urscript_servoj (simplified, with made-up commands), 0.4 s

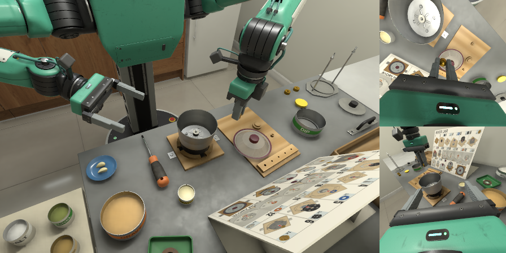R joints 127 72 -136 139 2 -13 -90, 507 -168 183, 63 73 -26, 76 -65 0, 110. L joints 119 26 -115 93 116 -78 85, 603 104 152, 0 0 -100, -43 90 0, 17. Torso joints 541. Base. Camera 906 -230 550, -58 35 -74, 46 89 6
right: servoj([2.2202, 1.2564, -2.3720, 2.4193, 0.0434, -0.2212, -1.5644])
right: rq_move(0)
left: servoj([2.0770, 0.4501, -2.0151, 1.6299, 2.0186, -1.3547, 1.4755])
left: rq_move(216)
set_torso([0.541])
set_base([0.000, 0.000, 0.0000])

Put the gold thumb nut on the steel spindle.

right: servoj([2.2245, 1.2546, -2.3740, 2.4195, 0.0466, -0.2211, -1.5648])
left: servoj([2.0983, 0.2838, -2.0056, 1.6560, 2.0699, -1.2833, 1.8835])
left: rq_move(255)
